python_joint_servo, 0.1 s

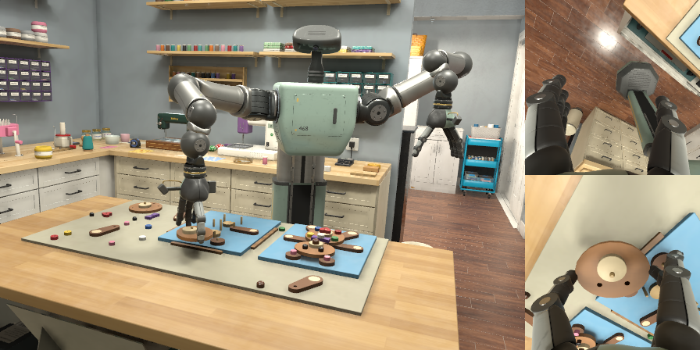R joints 106 51 -120 74 -75 14 -84, 586 -451 940, 1 0 -100, -96 -27 -1, 105, tips 0 -62 145, 23 85 143, 0 60 146, -23 88 141. L joints 167 60 -145 130 -84 34 -125, 372 350 1134, 0 0 -100, 0 -100 0, 126, tips 0 76 145, 23 -74 147, 0 -74 147, -23 -74 147. Torso joints 744. Base. Camera 1744 -443 1324, -97 15 -19, 14 99 4
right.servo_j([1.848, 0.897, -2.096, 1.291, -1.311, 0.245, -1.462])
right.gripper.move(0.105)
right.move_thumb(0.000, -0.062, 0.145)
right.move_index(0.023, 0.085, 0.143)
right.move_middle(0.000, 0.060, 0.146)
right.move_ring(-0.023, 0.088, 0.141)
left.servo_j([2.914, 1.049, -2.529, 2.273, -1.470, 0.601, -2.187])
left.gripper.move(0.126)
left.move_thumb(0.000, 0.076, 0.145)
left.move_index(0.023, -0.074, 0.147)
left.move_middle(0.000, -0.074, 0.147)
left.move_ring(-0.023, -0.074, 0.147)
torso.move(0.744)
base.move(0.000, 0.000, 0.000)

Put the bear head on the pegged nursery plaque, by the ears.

right.servo_j([1.876, 0.948, -2.095, 1.393, -1.316, 0.220, -1.094])
right.gripper.move(0.090)
right.move_thumb(0.000, -0.037, 0.147)
right.move_index(0.023, 0.089, 0.140)
right.move_middle(0.000, 0.017, 0.143)
left.servo_j([2.917, 1.049, -2.528, 2.272, -1.472, 0.603, -2.188])
torso.move(0.743)
